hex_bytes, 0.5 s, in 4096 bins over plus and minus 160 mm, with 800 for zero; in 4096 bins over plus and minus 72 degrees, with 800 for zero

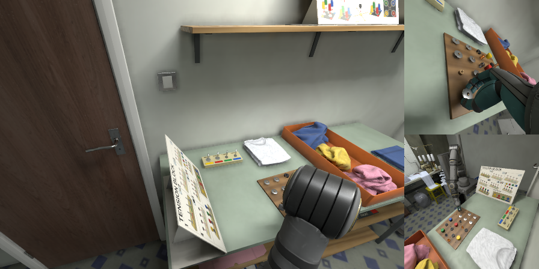R 376 657 400, 0 100 1, 47 0 88, 21, tips 13 23 104, 20 56 105, 5 56 105. Base. Camera 1483, 0 56 83, 100 0 0

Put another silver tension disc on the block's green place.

8DE86C4B48047FF79CEC38008008007FD7F47FF800800800800800800
